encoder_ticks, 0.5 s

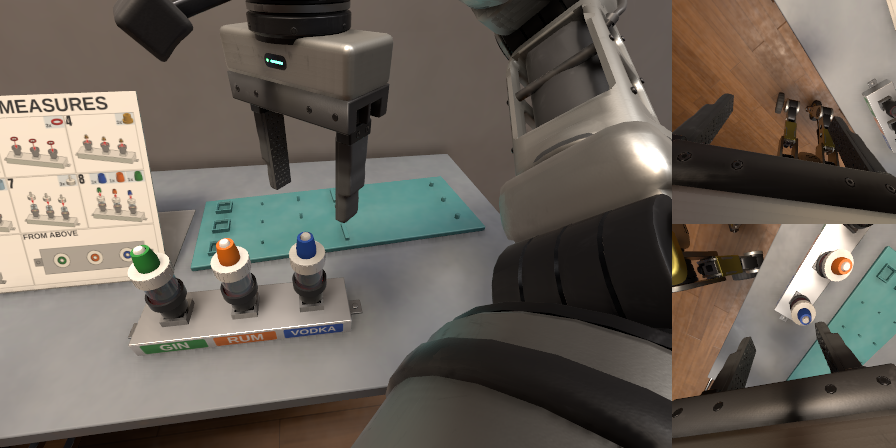R joints 125 60 -83 130 128 -106 -19, 264 -210 1135, 0 0 -100, 100 8 0, 70. L joints 140 40 -122 83 -54 99 -145, 452 251 1179, 0 0 -100, 0 -100 0, 110. Torso joints 402. Base. Head -47 41. Camera 97 -62 1284, 51 -56 -65, -74 -68 0
3468,2735,1108,3524,3508,839,1836,70,3645,2501,657,2993,1431,3169,399,110,402,0,0,2048,1509,2510

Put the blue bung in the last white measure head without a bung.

3506,2711,1138,3545,3582,840,1899,70,3645,2502,657,2994,1431,3168,400,110,402,0,0,2048,1510,2510
